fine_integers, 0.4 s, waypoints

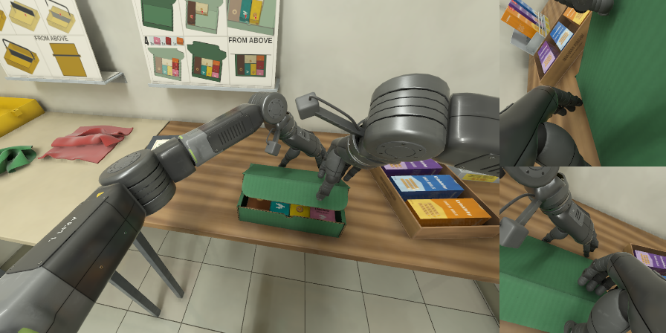R 475 -68 155, -8 22 -97, 97 -19 -12, 51, tips 15 14 124, 21 80 125, 4 80 126, -12 81 122, -27 82 110. L 630 -37 52, 17 1 -98, -7 100 0, 96, tips 15 12 123, 21 -106 124, 4 -106 125, -13 -107 122, -28 -105 102. Base. Head 11 34. Camera 161 16 475, 72 16 -68, 18 -98 -3
47465,-6761,15489,-22644,-18405,-1151,5099,1508,1418,12419,2144,7989,12526,377,8046,12567,-1244,8117,12215,-2722,8165,10958,62996,-3715,5243,-963,29654,105,9600,1476,1225,12298,2131,-10575,12421,429,-10604,12525,-1285,-10702,12170,-2848,-10471,10204,0,0,0,1871,5856

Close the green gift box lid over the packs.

47311,-6588,15419,-22945,-18012,-1430,4973,1500,1432,12417,2099,7947,12536,375,7827,12570,-1239,7934,12119,-2716,8184,10955,62993,-3718,5258,-964,29650,105,9600,1490,1179,12262,2124,-10604,12431,435,-10625,12522,-1278,-10697,12174,-2859,-10454,10239,9,0,1,1864,5857
